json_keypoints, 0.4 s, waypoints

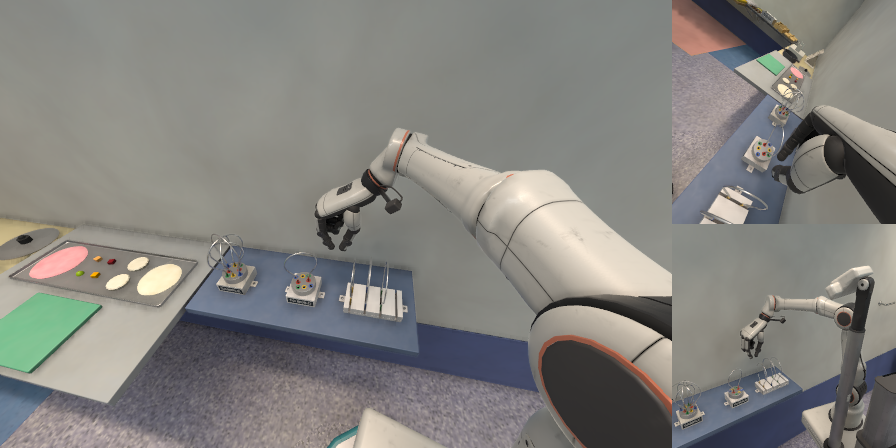R 433 366 254, 0 0 -100, -22 98 0, 0, tips 21 50 177, 23 82 178, 9 62 105, -14 57 94, -30 55 84. Base. Camera 19 191 691, 71 31 -63, 40 -92 0
{"arm": {"points": [433.0, 366.1, 374.4, 434.9, 356.6, 254.3, 430.4, 376.4, 254.4], "thumb": [21.4, 50.4, 176.9], "index": [23.0, 82.1, 178.3], "middle": [8.9, 62.0, 105.1], "ring": [-14.1, 56.8, 94.1], "little": [-30.2, 55.0, 84.2]}, "base": [0.0, 0.0, 0.000]}

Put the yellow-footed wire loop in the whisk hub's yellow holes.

{"arm": {"points": [443.7, 317.5, 334.2, 445.0, 306.6, 214.3, 442.2, 327.3, 214.2], "thumb": [20.8, 50.5, 176.7], "index": [22.9, 82.3, 178.3], "middle": [9.0, 62.2, 105.0], "ring": [-14.2, 56.7, 94.2], "little": [-29.7, 55.1, 84.3]}, "base": [-0.2, -0.1, 0.000]}
